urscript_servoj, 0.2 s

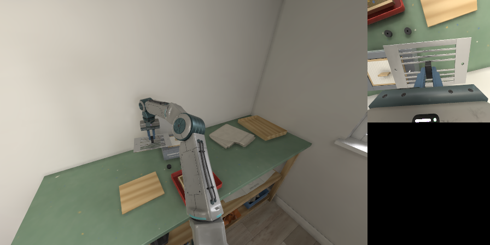R joints 24 48 44 61 -31 82 26, 690 -28 1036, 0 0 -100, 21 98 0, 16. Torso joints 495. Base. Camera 4 107 1532, 76 -41 -50, -47 -88 0
servoj([0.4107, 0.8385, 0.7644, 1.0682, -0.5422, 1.4253, 0.4576])
rq_move(219)
set_torso([0.495])
set_base([0.000, 0.000, 0.0000])

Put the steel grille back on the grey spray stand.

servoj([0.4895, 0.8506, 0.7535, 1.0372, -0.5431, 1.4374, 0.3573])
rq_move(237)
set_base([0.000, 0.000, -0.0001])
